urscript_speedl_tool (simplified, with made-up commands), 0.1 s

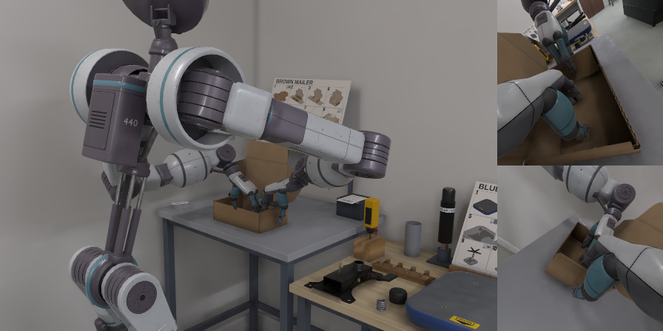R 92 584 1869, -10 98 15, -71 -18 68, 24, tips 21 27 154, 22 90 155, 9 53 89. L -14 614 1984, 1 100 0, -84 1 54, 62, tips 21 -17 153, 30 -99 155, 6 -100 155. Base. Camera 637, 0 21 98, 100 0 0

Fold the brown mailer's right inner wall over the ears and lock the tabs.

right: speedl(in_tool([-0.002, -0.005, -0.024, 0.15, -0.03, 0.03]), a=5)
right: rq_move(220)
right: set_thumb([0.001, 0.019, 0.009])
right: set_index([0.010, -0.022, 0.000])
right: set_middle([0.000, 0.000, 0.000])
left: speedl(in_tool([0.000, 0.000, 0.000, 0.00, 0.00, 0.00]), a=5)
left: rq_move(118)
left: set_thumb([0.000, 0.000, 0.000])
left: set_index([0.000, 0.000, 0.000])
left: set_middle([0.012, 0.007, -0.008])
set_base([0.000, 0.000, 0.00])
